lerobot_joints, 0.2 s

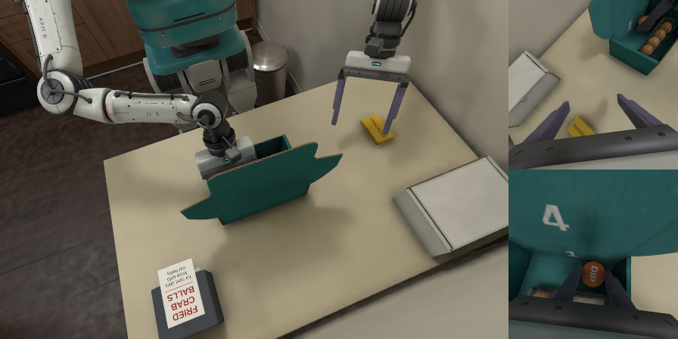R joints 58 13 -77 82 34 -79 67, 570 -28 829, 45 0 -89, 1 -100 0, 54. L joints 69 75 -84 109 75 -49 -5, 507 324 902, 43 -23 -87, -65 -75 -12, 115. Torso joints 403. Camera 806 -36 1471, -43 10 -90, 33 94 -5
{"right_j1.pos": 57.9, "right_j2.pos": 13.3, "right_j3.pos": -76.8, "right_j4.pos": 82.4, "right_j5.pos": 33.6, "right_j6.pos": -79.3, "right_j7.pos": 67.1, "right_grip.pos": 42, "left_j1.pos": 69.0, "left_j2.pos": 74.8, "left_j3.pos": -84.2, "left_j4.pos": 109.3, "left_j5.pos": 75.0, "left_j6.pos": -49.2, "left_j7.pos": -4.9, "left_grip.pos": 90, "t1.pos": 402.5}

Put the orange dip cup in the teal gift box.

{"right_j1.pos": 57.7, "right_j2.pos": 13.3, "right_j3.pos": -76.9, "right_j4.pos": 82.2, "right_j5.pos": 33.4, "right_j6.pos": -78.9, "right_j7.pos": 67.1, "right_grip.pos": 40, "left_j1.pos": 70.2, "left_j2.pos": 72.8, "left_j3.pos": -82.7, "left_j4.pos": 98.3, "left_j5.pos": 89.0, "left_j6.pos": -58.1, "left_j7.pos": -35.5, "left_grip.pos": 94, "t1.pos": 402.6}
